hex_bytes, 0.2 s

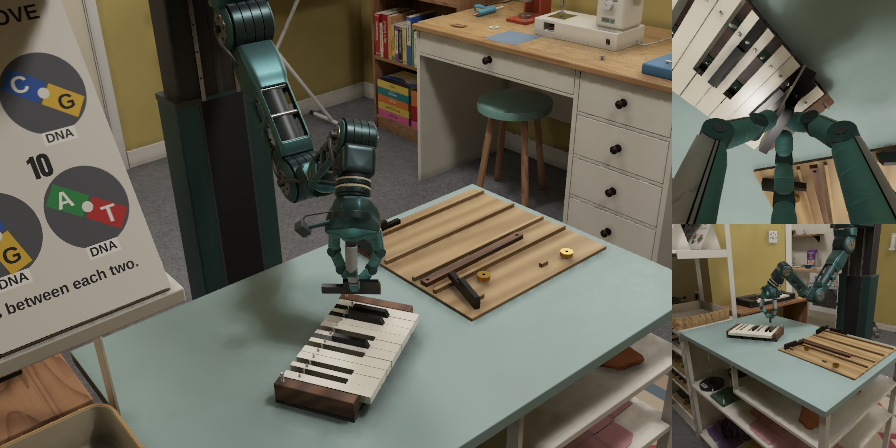R -9 723 1152, -1 100 -1, 13 1 99, 11, tips 0 -16 153, 10 6 152, -11 6 152. Base. Camera 836, -3 47 88, 100 6 0

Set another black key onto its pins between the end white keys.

89353380B806802930FFF800800800800800800800800800800800800
